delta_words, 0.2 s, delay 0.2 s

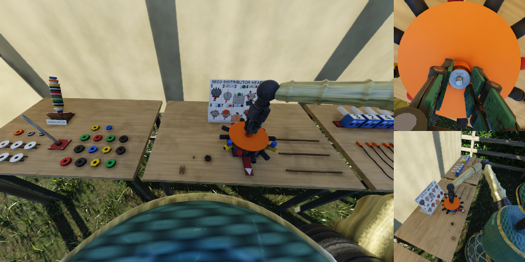R 294 524 488, 0 100 0, 99 0 13, 28. Base. Head -4 48. Camera 1494, 0 74 67, 100 0 0

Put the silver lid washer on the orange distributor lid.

R right 1 down 3 near 1 tipaway 0 close 10 B500500500
